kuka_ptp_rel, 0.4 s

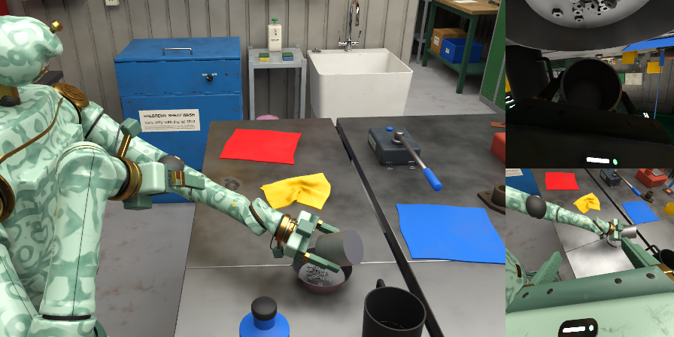R joints 53 44 -11 141 -127 105 -40, 384 -138 1212, 43 71 -56, 90 -31 30, 110. L joints 57 -1 -54 49 -7 -26 44, 736 -17 953, 90 -33 -29, 41 86 29, 79. Torso joints 355. Camera 530 -854 1634, 1 88 -47, 100 -2 -2

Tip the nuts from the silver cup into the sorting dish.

R: PTP_REL {A1 -0.04, A2 0.02, A3 0.05, A4 0.01, A5 0.03, A6 0.00, A7 -0.02}
L: PTP_REL {A1 6.19, A2 2.20, A3 -9.82, A4 2.39, A5 17.31, A6 -8.74, A7 -13.07}
L: GRIP(69.3)
